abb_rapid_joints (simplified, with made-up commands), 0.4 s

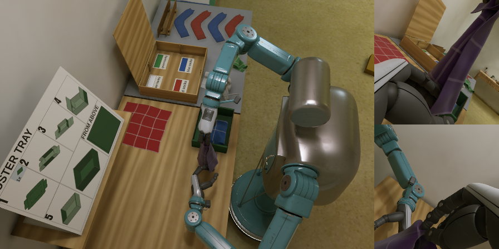R joints 119 16 -87 99 108 -46 1, 419 122 330, 2 20 -98, 11 97 20, 0, tips 17 45 123, 28 53 125, 4 47 123. L joints 29 64 -39 106 146 -56 -12, 371 167 153, -57 -80 -20, -82 58 0, 26, tips 15 -26 124, 21 -67 125, 4 -67 125. Torso joints 252. Base. Camera 358 618 1256, 13 -50 -85, -97 -25 0
T_ROB_R: MoveAbsJ [119.0,15.5,-87.5,98.7,108.3,-45.9,1.4], v10, fine, tool0;
T_ROB_R: g_MoveTo 0.0;
T_ROB_R: Set_thumb [17.2,44.8,122.6];
T_ROB_R: Set_index [27.5,52.8,125.2];
T_ROB_R: Set_middle [4.4,47.1,123.1];
T_ROB_L: MoveAbsJ [28.9,64.4,-39.1,105.9,146.4,-55.8,-12.3], v10, fine, tool0;
T_ROB_L: g_MoveTo 25.6;
T_ROB_L: Set_thumb [15.3,-26.4,124.4];
T_ROB_L: Set_index [21.0,-67.2,125.1];
T_ROB_L: Set_middle [4.1,-66.9,125.1];
Set_torso [251.7];
Set_base [0.0,0.0,0.0];

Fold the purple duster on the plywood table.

T_ROB_R: MoveAbsJ [125.7,15.6,-93.0,104.3,97.3,-41.2,23.6], v80, fine, tool0;
T_ROB_R: Set_thumb [19.2,67.4,110.8];
T_ROB_R: Set_index [19.3,36.6,117.1];
T_ROB_R: Set_middle [4.6,42.4,120.5];
T_ROB_L: MoveAbsJ [28.9,64.3,-39.2,106.1,146.2,-55.5,-12.1], v10, fine, tool0;
T_ROB_L: g_MoveTo 25.2;
T_ROB_L: Set_thumb [15.3,-26.9,124.3];
T_ROB_L: Set_index [20.9,-66.5,125.6];
T_ROB_L: Set_middle [4.1,-66.7,125.6];
Set_base [-0.1,0.0,0.0];
